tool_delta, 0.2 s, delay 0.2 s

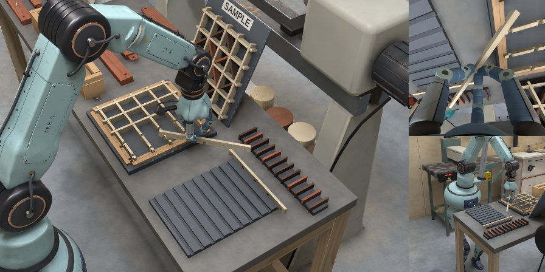R -33 995 989, 1 100 -1, 23 1 97, 2, tips 0 -11 146, 6 6 144, -4 6 143. Base. Camera 1092, 0 71 70, 100 1 0

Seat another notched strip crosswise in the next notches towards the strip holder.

R558520499499501464522t500525483i475483477m524483478 B500500500
